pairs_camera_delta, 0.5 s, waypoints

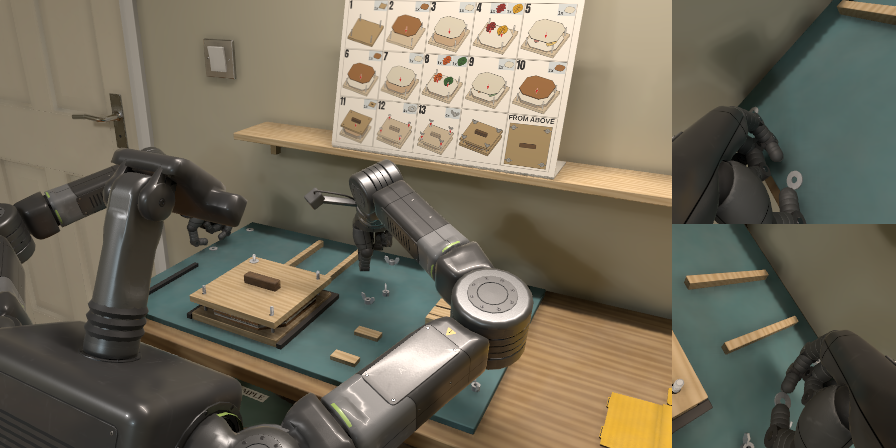R 52 80 1130, 1 92 39, 0 -39 92, 5, tips 18 32 107, 19 59 108, 6 44 64, -10 42 58, -22 41 53. L -272 43 1334, 1 92 39, -70 28 -65, 15, tips 17 -26 106, 18 -68 108, 6 -43 74, -10 -40 66, -21 -39 60. Base. Camera 578, -1 -92 -39

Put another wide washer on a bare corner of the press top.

R: position x=-83 y=-15 z=-39 rotation rx=-0.3 ry=-0.1 rz=+0.1 grip=-5 thumb thumb_x=+0 thumb_y=+3 thumb_z=-2 index index_x=+0 index_y=-4 index_z=-2 middle middle_x=+0 middle_y=+0 middle_z=+0 ring ring_x=+0 ring_y=+0 ring_z=+0 little little_x=+0 little_y=+0 little_z=+0 | L: position x=+0 y=+0 z=+0 thumb thumb_x=+0 thumb_y=+0 thumb_z=+0 index index_x=+0 index_y=+0 index_z=+0 middle middle_x=+0 middle_y=+0 middle_z=+0 ring ring_x=+0 ring_y=+0 ring_z=+0 little little_x=+0 little_y=+0 little_z=+0 | base forward=+0 left=+0 turn_left=+0.0
